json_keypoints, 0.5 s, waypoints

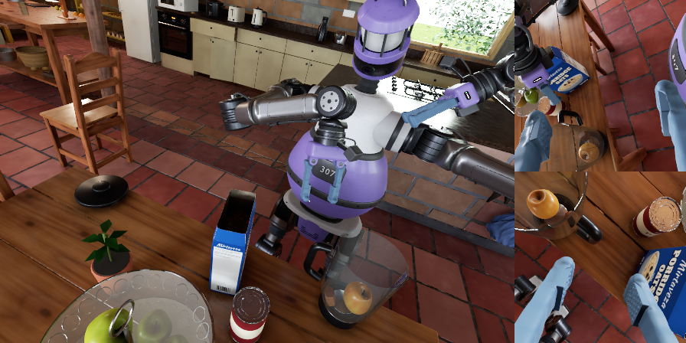R 493 56 1148, 33 22 -92, 60 -80 2, 51. L 270 159 1314, 28 -66 -69, -96 -14 -26, 100. Camera 987 140 1525, -72 -37 -58, -54 83 14
{"right": {"points": [453.2, 29.0, 1258.3, 472.3, 84.4, 1147.7, 514.5, 27.6, 1149.2]}, "left": {"points": [236.4, 238.7, 1397.3, 212.8, 151.0, 1298.5, 327.6, 167.2, 1329.7]}}

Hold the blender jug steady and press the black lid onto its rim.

{"right": {"points": [462.0, -154.5, 1225.4, 495.4, -93.1, 1116.4, 530.9, -183.2, 1119.7]}, "left": {"points": [283.6, 181.7, 1339.5, 273.3, 149.4, 1209.6, 375.8, 119.6, 1264.4]}}
